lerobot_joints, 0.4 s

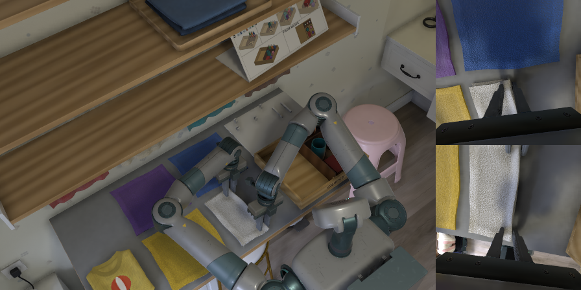R joints 113 12 -96 127 -75 70 -67, 371 48 17, 0 10 -100, 0 -100 -10, 24. L joints 101 20 -92 100 -80 96 -101, 574 59 17, 0 9 -100, 0 -100 -9, 25. Torso joints 548. Base. Camera -320 573 1588, 55 -30 -78, -57 -82 -8
{"right_j1.pos": 112.7, "right_j2.pos": 11.6, "right_j3.pos": -96.2, "right_j4.pos": 127.5, "right_j5.pos": -75.0, "right_j6.pos": 70.4, "right_j7.pos": -66.8, "right_grip.pos": 19, "left_j1.pos": 101.3, "left_j2.pos": 20.5, "left_j3.pos": -91.8, "left_j4.pos": 99.6, "left_j5.pos": -80.3, "left_j6.pos": 95.5, "left_j7.pos": -100.9, "left_grip.pos": 19, "t1.pos": 548.0, "forward.pos": 0.0, "left.pos": 0.0, "turn_left.pos": 0.0}

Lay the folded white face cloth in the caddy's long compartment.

{"right_j1.pos": 112.8, "right_j2.pos": 11.6, "right_j3.pos": -96.4, "right_j4.pos": 127.6, "right_j5.pos": -75.0, "right_j6.pos": 70.7, "right_j7.pos": -66.8, "right_grip.pos": 15, "left_j1.pos": 101.1, "left_j2.pos": 20.2, "left_j3.pos": -91.9, "left_j4.pos": 99.5, "left_j5.pos": -80.4, "left_j6.pos": 95.4, "left_j7.pos": -100.8, "left_grip.pos": 15, "t1.pos": 547.6, "forward.pos": 0.1, "left.pos": 0.0, "turn_left.pos": 0.0}
